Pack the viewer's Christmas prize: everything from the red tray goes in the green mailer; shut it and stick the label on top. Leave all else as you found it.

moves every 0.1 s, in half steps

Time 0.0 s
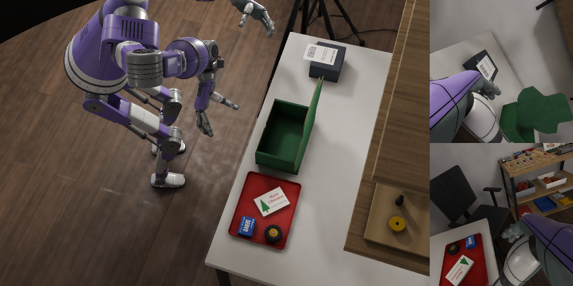C560 R476852469558572462428523434096t515488623i521606624m504606625r487607622e431770460 L506868577499501400406466501096t515512623i521394624m504394625r487393622e417884652

hold
Rm500498500
Ri498500500m500481499r500489501
Ri496500500m500456485r500458494
Ri495500500m502445462r502437467
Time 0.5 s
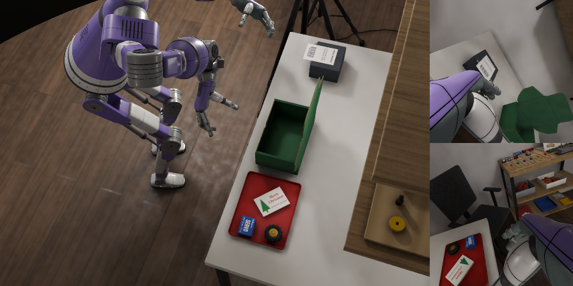C560 R476852469558572462428523434086t515488623i518605624m504573618r487577620e431770460 L506868577499501400406466500096t515512623i521394624m504394625r487393622e417884652

Rm502459456r503449447
Ri498500500m502482469r502477457
Rr501496479
Rm500499493r500499493
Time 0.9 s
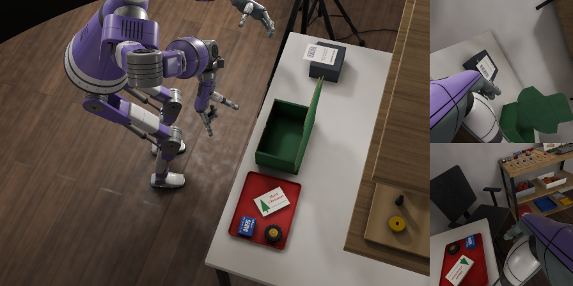C560 R476852469558572462428523434072t515488623i516605624m506544579r490540571e431770460 L506868577499501400406466500096t515512623i521394624m504394625r487393622e417884652

Rr500500495
R500492500 L500492500
R500476500r500501498e494484495 L500474500e502476504
R500460500500500497500e494468495 L500458500500500497500e500454506
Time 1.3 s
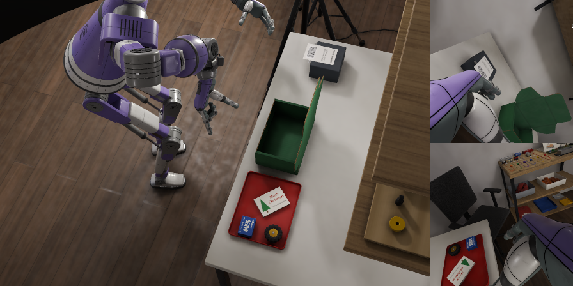C560 R476848469558572462429523434072t515488623i516605624m506543575r490540566e430769459 L506864577499501400406467500096t515512623i521394624m504394625r487393622e417882652

R500456500e497458497 L501454501e499446504
R500464500e501460501 L500464500e497450500
R500478500500500503500e506470502 L499480499500500503500e496464499
R500494500 L499498499e496484499
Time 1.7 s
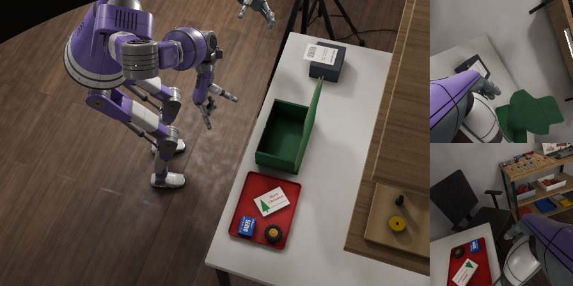C560 R476842469558572462429523434072t515488623i516605624m506543575r490540566e430761459 L507857577499501400405467500096t515512623i521394624m504394625r487393622e417871653

R500504500 L500508500
L500502500
hold
hold
B500499499
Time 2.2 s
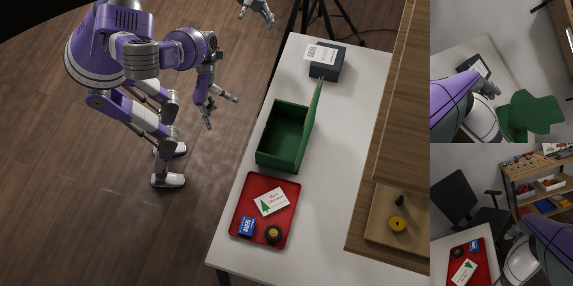C560 R476842469558572462428523434072t515488623i516605624m506543575r490540566e431761459 L506858577499501400406467500096t515512623i521394624m504394625r487393622e417871653

B502495493
B504489482
B505482471
B507475461
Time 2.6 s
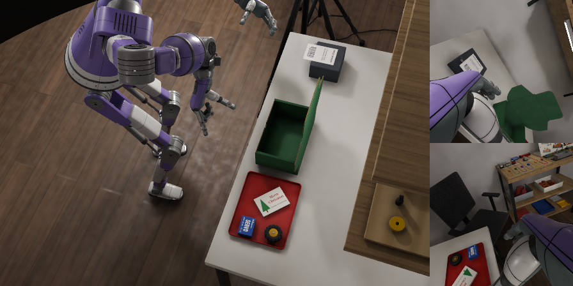C560 R473842461556572459425523437072t515488623i516605624m506543575r490540566e427761453 L508858567494501400406467505096t515512623i521394624m504394625r487393622e422871647

B508470454
B509468449
B509466447
B509466448
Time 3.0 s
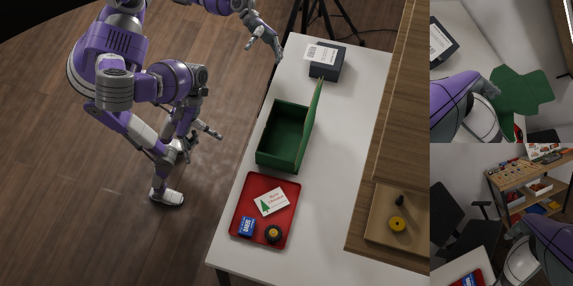C560 R461842435549572452417523449072t515488623i516605624m506543575r490540566e414761435 L511858535480501402408467519096t515512623i521394624m504394625r487393622e438871627

B509468450
B508471454
B507476462
B505482472
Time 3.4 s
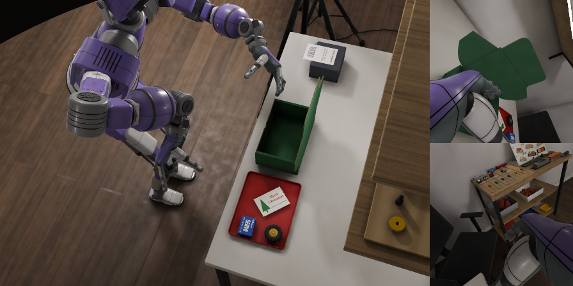C560 R446842412542572446411523461072t515488623i516605624m506543575r490540566e400761419 L510858504466501406411467532096t515512623i521394624m504394625r487393622e450871606

B503489481
B501496492
hold
hold
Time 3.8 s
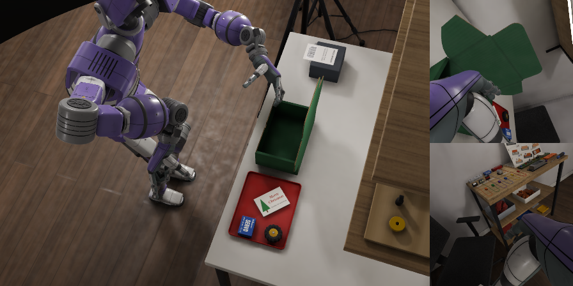C560 R441842408540572444409523464072t515488623i516605624m506543575r490540566e395761416 L508858498463501407412467535096t515512623i521394624m504394625r487393622e453871601

hold
hold
hold
R500502503501500499500
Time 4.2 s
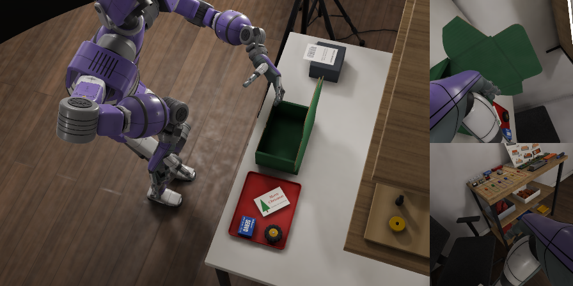C560 R441842408540572444409523464072t515488623i516605624m506543575r490540566e396761416 L509858498463501407412467535096t515512623i521394624m504394625r487393622e452871601

R500508506507504495500
R501516508514508491500e490506494
R501526514520512486500e485510492
R504532522527516481500e481516488
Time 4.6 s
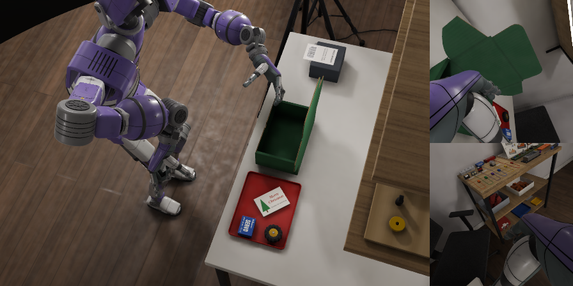C560 R442846410542574448410532472072t515488623i516605624m506543575r490540566e394762415 L509858498463501407412467535096t515512623i521394624m504394625r487393622e452871601

R508538531534522477500e475522483
R512540537541526472500e471526482
R520540547546530469500e468532479
R529536555553536464500e463538478
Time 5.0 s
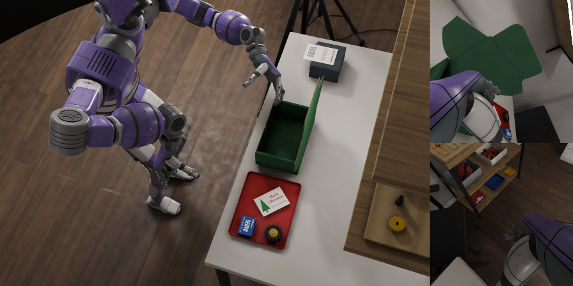C560 R445854419550578462416555502072t515488623i515605624m506543575r490540566e388768411 L509858498463501407412467535096t515512623i521394624m504394625r487393622e452871601

R538530563558542461500e460542478
R550518568564546458500e458550479
R561502570571550456500e459558480
R574484568577556456500e458564479
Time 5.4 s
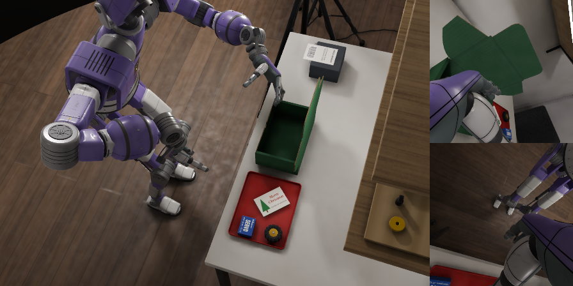C560 R457858434564574478447563556072t515488623i515605624m506543575r490540566e380778407 L509858498463501407412467535096t515512623i521394624m504394625r487393622e452871601

R583466560582560455500e459572480
R588448546587562456500e462578483
R594430527594566454500e467582486
R591418503597568457500
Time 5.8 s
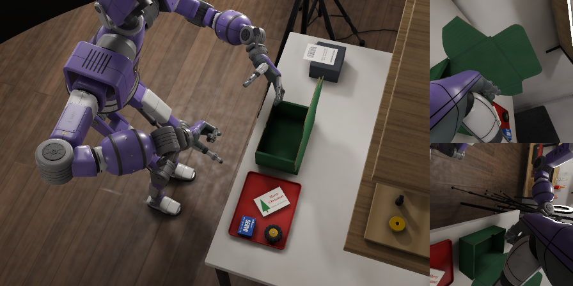C560 R476847444579560487502520598072t515488623i515606624m506543575r490540566e373793404 L509858498463501407412467535096t515512623i521394624m504394625r487393622e452871601

R584412478600568460500
R576410453604568461500
R564420431605566462500
R550436410606564465500
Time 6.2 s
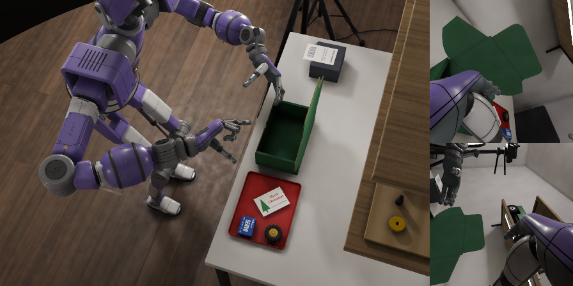C560 R492828434587546484542444571072t515488623i515606624m506543575r490540566e370812403 L509858498463501407412467535096t515512623i521394624m504394625r487393622e453872601

R537456394606562468500e508596512
R524482388605562472500e515590516
R512508393600558474500e521586519
R504534402595556477500e524582521
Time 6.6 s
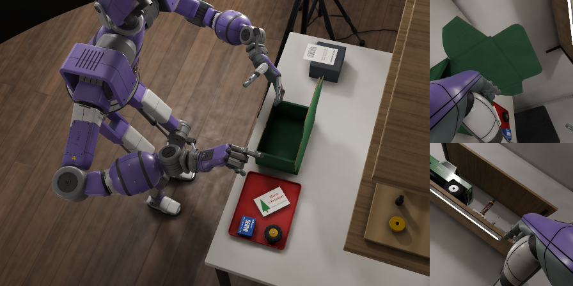C560 R497823410589541478539409489072t515488623i515606624m506543575r490540566e372831406 L509858498463501407412467535096t515512623i521394624m504394625r487393622e452872601

R496556414591554482500e530576524
R493572432586550488500e533570526
R491584452577546491500e534564528
R490588469572544494500e536556529
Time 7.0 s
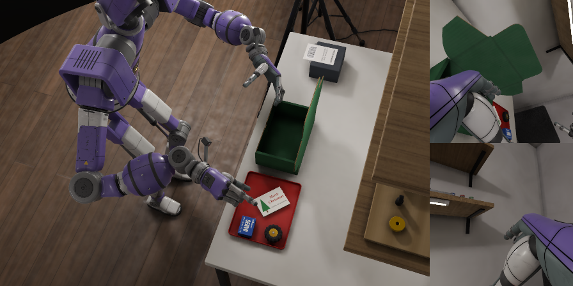C560 R496838395585546474512435425072t515488623i515606624m506543575r490540566e379846411 L509858498463501407412467535096t515512623i521394624m504394625r487393622e453872601

R488590487565540499500e536550529
R489586501560536502500e536544526
R489578512551532502500e534538525
R491570519544526504500e530530524
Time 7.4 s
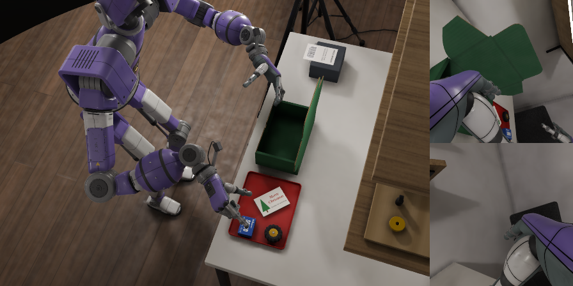C560 R493857394578557475488475404072t515488623i515606624m506543575r490540566e387855417 L509858498463501407412467535096t515512623i521394624m504394625r487393622e452872601

R491558522534522506500e525524520
R491546522529518507500e522518517
R493536520522514506500e519514514
R494526516516510503500e513510509
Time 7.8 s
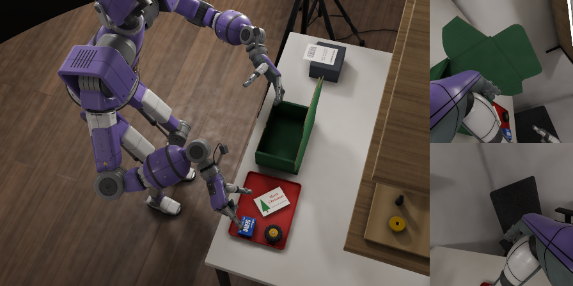C560 R491867399573564478476495403072t515488623i515606624m506543575r490540566e391860421 L509858498463501407412467535096t515512623i521394624m504394625r487393622e452871601

R496516510510506504500
R499506504
hold
hold
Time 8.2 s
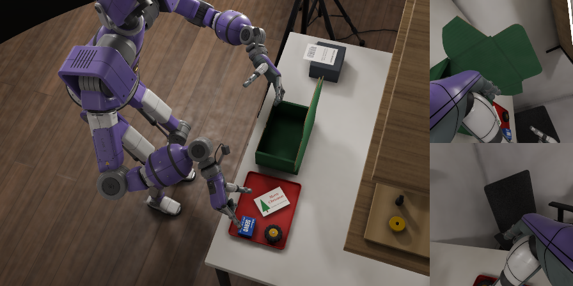C560 R490870401571567479472500404072t515488623i515606624m506543575r490540566e393861422 L509858498463501407412467535096t515512623i521394624m504394625r487393622e453872601

R500510500t500501500i500499500 L515498516505496494500
R500520500t500506502i500494502 L531494535513492488500
R501532501t500509501i500491501 L544490550517488483500
R501538501t500508501i500491501 L552490556520486480500
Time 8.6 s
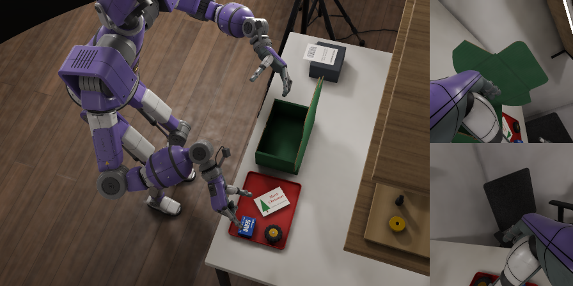C560 R491875401571567479472500404061t515495625i516597626m506543575r490540566e392862423 L516857506470513405407473526096t515512623i521394624m504394625r487393622e454868605

R500544500 L553490560523486480500
R500548500t500504500i500497500e491508508 L553490560524486479500
R500550500i500496500m500500499e491506508 L553490558524486479500
R500550500t500510501i500489501m500500497r500500498e492510512 L555490559523486477500
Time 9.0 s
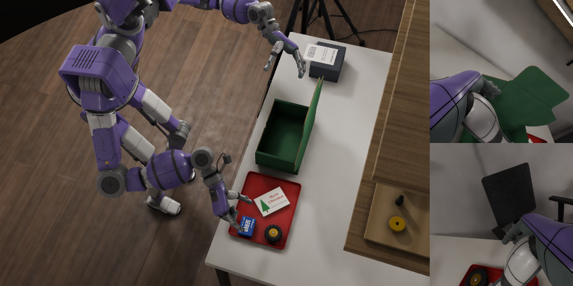C560 R491886401571567479472500404053t515500625i516592625m506543574r490540566e390864425 L529856518484534407402485512096t515512623i521394624m504394625r487393622e458862612

R500544500t500501500i500499500m501500500r501500500e495510512 L553490560521486479500
R500540500i500503500m500500501r500500501 L552492559523484480500
R500530500t500497499r500500501 L543492548519486482500
R499522501 L533494535513490488500
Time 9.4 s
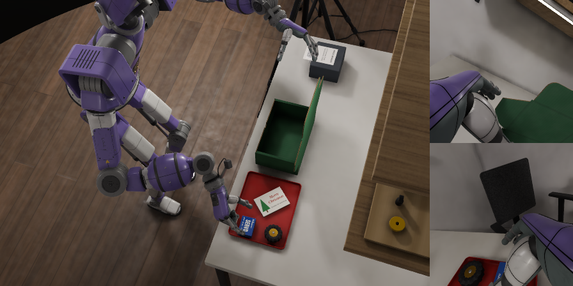C560 R491893401571567479472500404052t515501624i516592626m506543574r490540566e389866427 L540855530499548412400499500096t515512623i521394624m504394625r487393622e459857617

R500510500 L518496519508496494500
R500504500
hold
hold
R500518500
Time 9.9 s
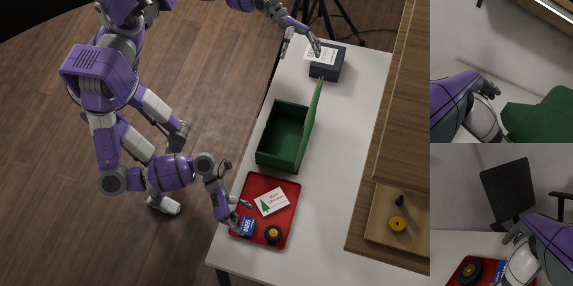C560 R491894401571567479472500404052t515501624i516593626m506543574r490540566e389866428 L541854531501550413400500499096t515512623i521394624m504394625r487393622e460855617

R500538500
R500546500
R500542500e499506507
R499534499
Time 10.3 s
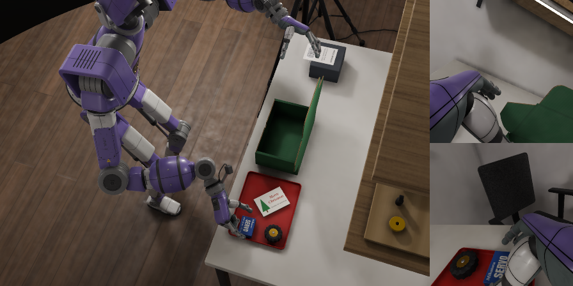C560 R491903401571567479472500404052t515501624i516593626m506543574r490540566e389868430 L541854531501550413400500499096t515512623i521394624m504394625r487393622e460855617

R499526499
R499514501
hold
R500500500
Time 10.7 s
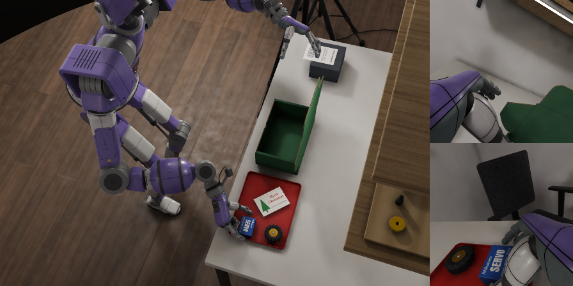C560 R490907401571567479472500404052t515501624i516593626m506543574r490540566e389869431 L541854531501550413400500499096t515512623i521394624m504394625r487393622e460855617

hold
Rt500504500i500498499
Rt500506500i500496499
Rt500506500i500495500
Rt500506500i500493500
Rt500505500i500493500
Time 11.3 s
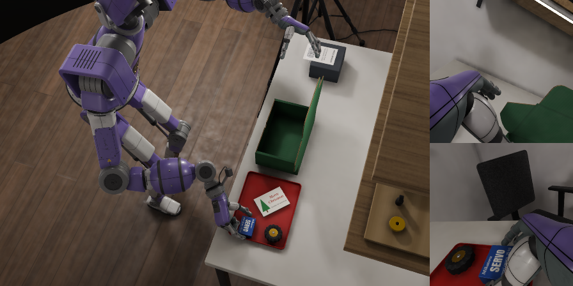C560 R490907401571567479472500404043t515507624i516587625m506543574r490540566e389869431 L541854531501550413400500499096t515512623i521394624m504394625r487393622e460855617

Rt500505500
Rt499500500i500499500
Rt500504500i500495500m500500499
Rt500508500i500491500m500500497r500500497
Rt501512500i500487500
Rm500500497r500500497
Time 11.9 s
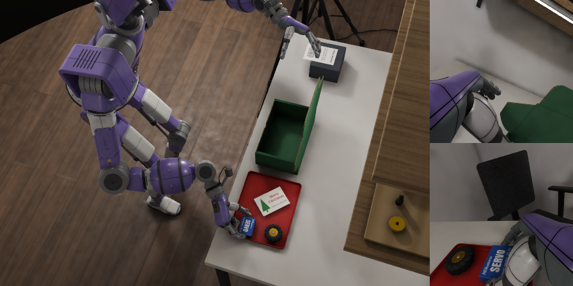C560 R490907401571567479472500404038t515510624i515584625m506544573r490540565e389869431 L541854531501550413400500499096t515512623i521394624m504394625r487393622e460855617

Rt501512499i501487499m500500497r500500497
Rm500500497r500500497
Rm501500497r500500497
Rm501500497r500500497
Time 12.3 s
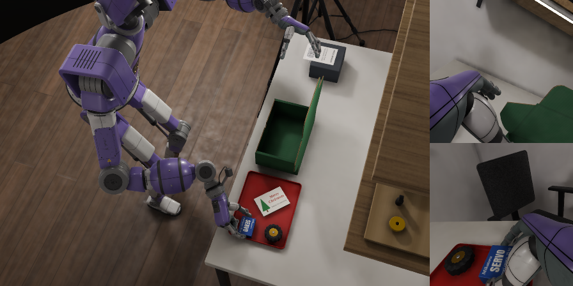C560 R490907401571567479472500404037t515511624i515583625m506544568r490540560e389869431 L541854531501550413400500499096t515512623i521394624m504394625r487393622e460855617

hold
Rm500500497r500501497
R501500501
hold
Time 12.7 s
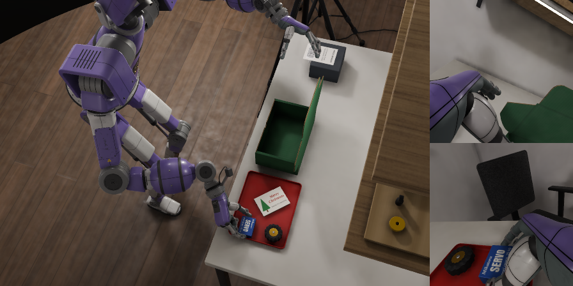C560 R491907401571567479472500404037t515511624i515583625m507544565r490541557e389869431 L541854531501550413400500499096t515512623i521394624m504394625r487393622e460855617

Rm500501498r500501499
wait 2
R500474500
R503444503500498500500
R509426514500492500500e503482476
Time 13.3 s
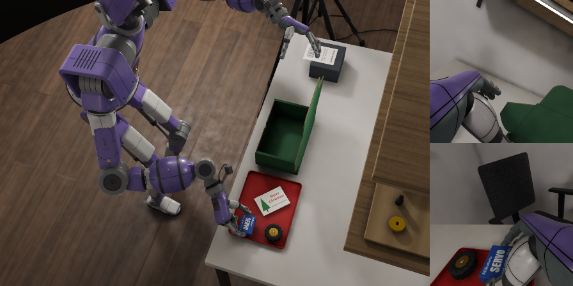C560 R491901401571567480473500404038t515511624i515583625m507545563r490542556e389868430 L541854531501550413400500499096t515512623i521394624m504394625r487393622e460855617

R516428527499486501500e508480475
R527444545499478504500
R536462561498468506500
R541476571498464506500
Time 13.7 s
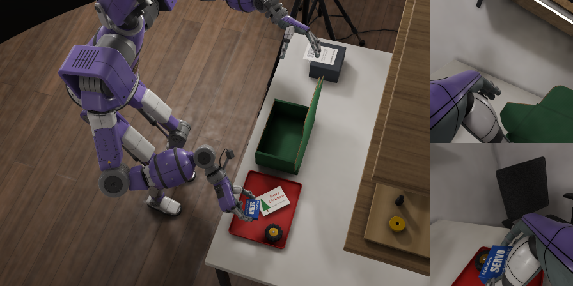C560 R496889411572569491489498401038t515511624i515583625m507545563r490542556e391865426 L541854531501550413400500499096t515512623i521394624m504394625r487393622e460856617

R541478571496464504500e525492496
R541478571498464506500e527490494
R540478570498466506500e531492495
R538482571498466506500e533494499
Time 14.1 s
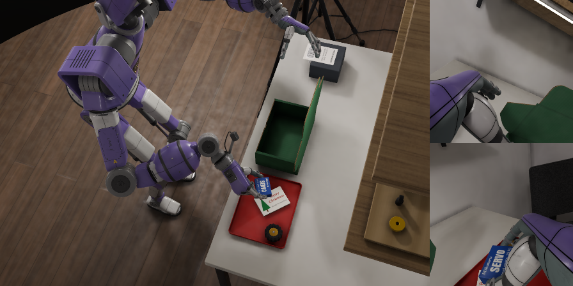C560 R506884427569572508515496401038t515511624i515583625m507545563r490542556e398864426 L541854531501550413400500499096t515512623i521394624m504394625r487393622e460855617

R538482571498464506500e534494501
R538484571499464504500e536494502
R537488576499464504500e537494503
R534492573498466506500e537492506
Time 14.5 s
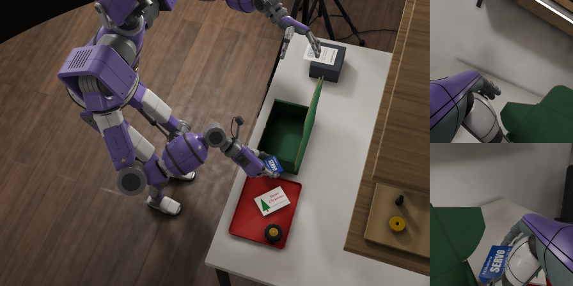C560 R514881444561575524541495409038t515511624i515583625m507545563r490542556e406863426 L541854531501550413400500499096t515512623i521394624m504394625r487393622e460856617

R533494574498466506500e539492510
R533496577498464506500e540494512 L500502500
R532498576498464506500e542494513
R530498577498466506500e543490514
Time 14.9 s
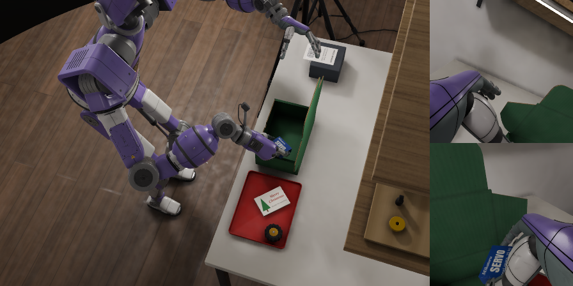C560 R522881461549579538564496424038t515511624i515583625m507545563r490542556e415861429 L541855531501550413400500499096t515512623i521394624m504394625r487393622e460856617

R530498577497466503500e546488517
R530500577497466503500e548488518
R530500577498466506500
R532498579498464506500
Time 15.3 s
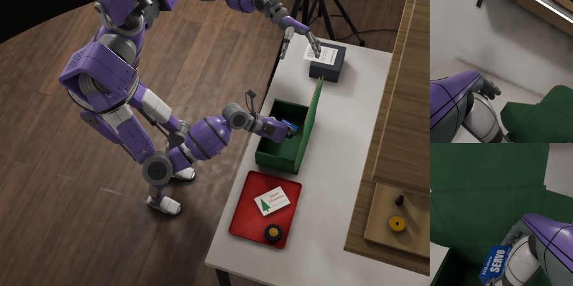C560 R528881478535581547582497443038t515511624i515583625m507545563r490542556e426858433 L541855531501550413400500499096t515512623i521394624m504394625r487393622e460856617

R532500579498466506500
R525500562499472504500
R518498546500480503500
R510498525499490501500
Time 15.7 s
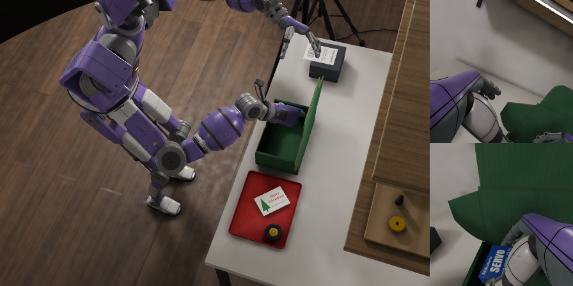C560 R534881492522583552592500462038t515511624i515583625m507545563r490542556e436855439 L541855531501550413400500499096t515512623i521394624m504394625r487393622e460856617

hold
hold
hold
hold
R500530503
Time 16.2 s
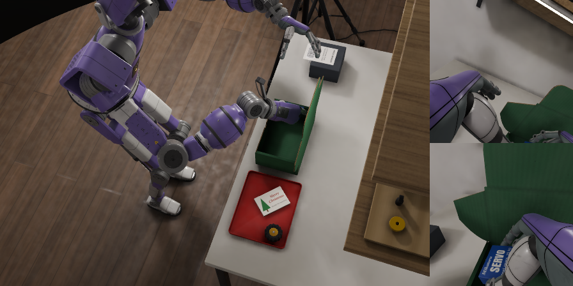C560 R534881494521583552593500463038t515511624i515583625m507545563r490542556e437855439 L541854531501550413400500499096t515512623i521394624m504394625r487393622e460856617

R502560504e491516508
R502578504500498500500e488520513
R502580504e488522519
R500574503
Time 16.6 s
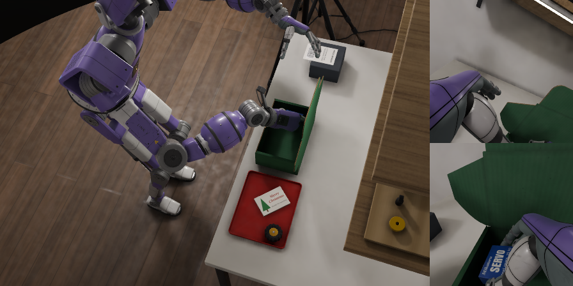C560 R534896495520583552593500464038t515511624i515583625m507545563r490542556e435859443 L541854531501550413400500499096t515512623i521394624m504394625r487393622e460855617

R500556500
R499538499
R497528495
R498516493
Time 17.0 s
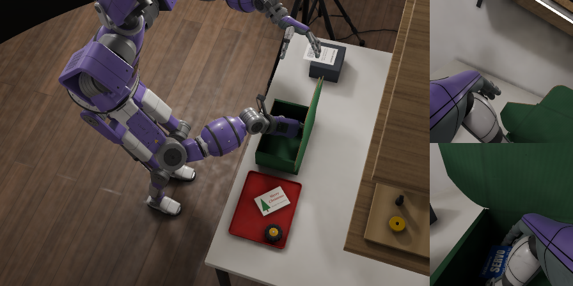C560 R534905494520583552593500464038t515511624i515583625m507545563r490542556e433862445 L541855531501550413400500499096t515512623i521394624m504394625r487393622e460855617

hold
hold
hold
Rt500506500i501494500
R500498500t500501500i500500501
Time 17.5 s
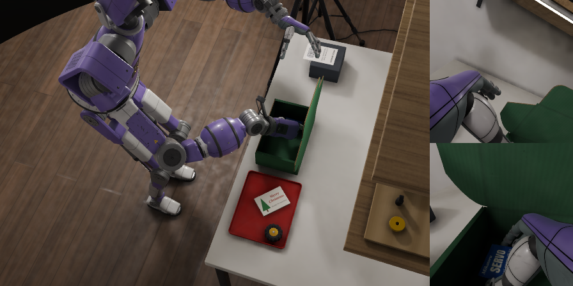C560 R534907494520583552593500464038t515510624i516583625m507545563r490542556e433862445 L541854531501550413400500499096t515512623i521394624m504394625r487393622e460856617

Rt500499500i500501500
R501492501t500498500i500501500
R501468501t500498500i500501499
R500440500t500497500i500503500
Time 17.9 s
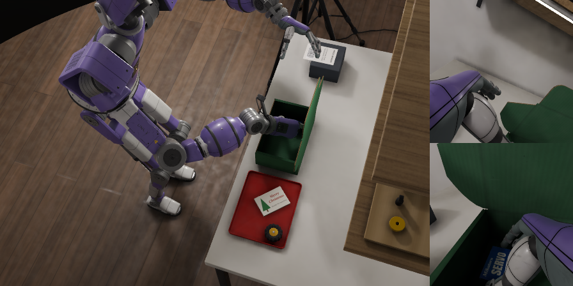C560 R534903494520583552593500464041t515508624i516585625m507545563r490542556e433861444 L541855531501550413400500499096t515512623i521394624m504394625r487393622e460856617

R500418500t500493500i500508500m500499504r500499504e511474478
R499410499m500500506r500499505e514470475
R490414481500502500500m500500506r500499505e504472466
R479424460503506500500m500500506r500499506
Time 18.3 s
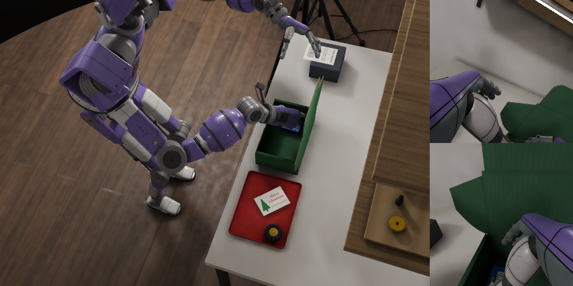C560 R533885492521583552593500463051t515502624i515592625m507544569r490541561e435856439 L541855531501550413400500499096t515512623i521394624m504394625r487393622e460856617

R468460434504508498500m500499505r500499505
R458494415504510498500
R454512404505512497500
R457514401505514497500m499500501e423494442
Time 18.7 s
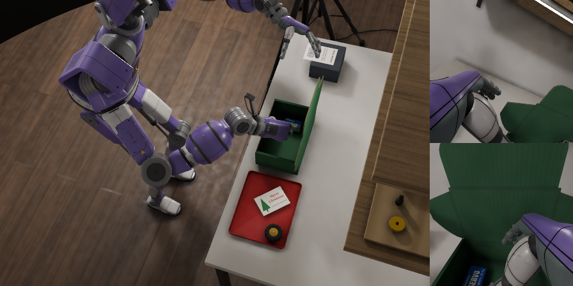C560 R525881475527581552590499455051t515502624i515592625m507543573r490540565e423855427 L541854531501550413400500499096t515512623i521394624m504394625r487393622e460856617

R460516400505514497500e426488448
R464516399505514497500m500500501e429486456
R470518398507516495500e434486463
R475518398505518494500e441486470
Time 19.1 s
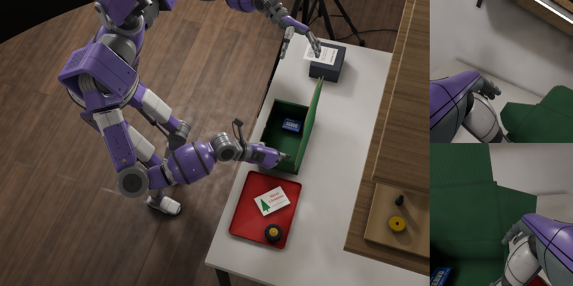C560 R517884453535578552584498446051t515502624i515592625m506543574r490540566e407852418 L541854531501550413400500499096t515512623i521394624m504394625r487393622e460856617

R481520398505520494500e450486478
R488518396507522495500
R493520396507522495500
R498522400505522494500
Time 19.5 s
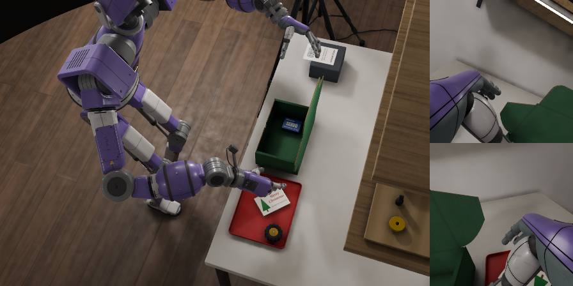C560 R514888431546573550574498433051t515502624i515592625m506543574r490540566e398850414 L541854531501550413400500499096t515512623i521394624m504394625r487393622e460855617

R502522398505524494500
R504522399507526495500
R501522397507526495500
R495522400505526497500
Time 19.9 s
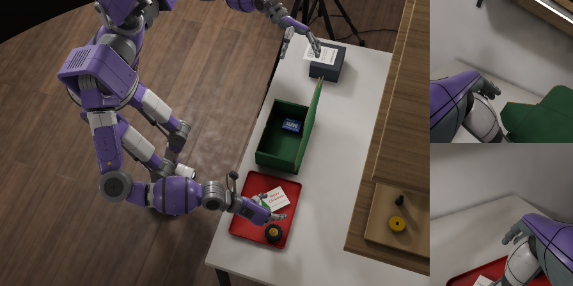C560 R514893408558569543560499420051t515502624i515592625m506543574r490540566e397850414 L541855531501550413400500499096t515512623i521394624m504394625r487393622e460855617

R492516418503520497500
R489512437503516497500e500494494
R494504465e500492494
R498502487
